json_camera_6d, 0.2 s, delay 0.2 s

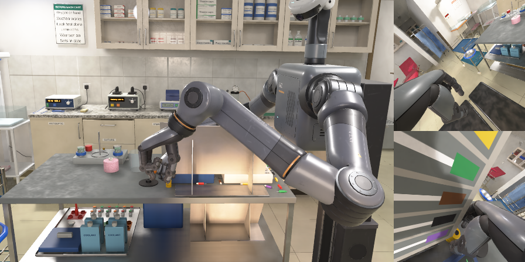R -137 226 1609, -2 97 24, -73 15 -66, 41, tips 17 18 124, 26 75 125, 6 76 125, -13 40 66. L -91 108 788, -2 97 24, 97 8 -24, 12, tips 17 -27 123, 25 -66 125, 6 -44 75, -13 -40 67. Base. Camera 656, 2 -97 -24
{"right": {"position": [-0.137, 0.226, 1.609], "rotation": [0.681, 0.187, -0.708, -0.732, 0.149, -0.665], "gripper": 0.041, "thumb": [0.017, 0.018, 0.124], "index": [0.026, 0.075, 0.125], "middle": [0.006, 0.076, 0.125], "ring": [-0.013, 0.040, 0.066]}, "left": {"position": [-0.091, 0.108, 0.788], "rotation": [0.254, -0.222, 0.941, 0.967, 0.080, -0.242], "gripper": 0.012, "thumb": [0.017, -0.027, 0.123], "index": [0.025, -0.066, 0.125], "middle": [0.006, -0.044, 0.075], "ring": [-0.013, -0.040, 0.067]}, "base": [0.000, 0.000, 0.000]}

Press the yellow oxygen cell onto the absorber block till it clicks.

{"right": {"position": [-0.138, 0.242, 1.613], "rotation": [0.681, 0.188, -0.708, -0.732, 0.150, -0.664], "gripper": 0.041, "thumb": [0.017, 0.017, 0.124], "index": [0.026, 0.076, 0.125], "middle": [0.006, 0.076, 0.125], "ring": [-0.013, 0.040, 0.067]}, "left": {"position": [-0.091, 0.108, 0.788], "rotation": [0.254, -0.222, 0.941, 0.967, 0.080, -0.242], "gripper": 0.012, "thumb": [0.017, -0.027, 0.123], "index": [0.025, -0.066, 0.125], "middle": [0.006, -0.044, 0.074], "ring": [-0.013, -0.040, 0.066]}, "base": [0.000, 0.000, 0.000]}
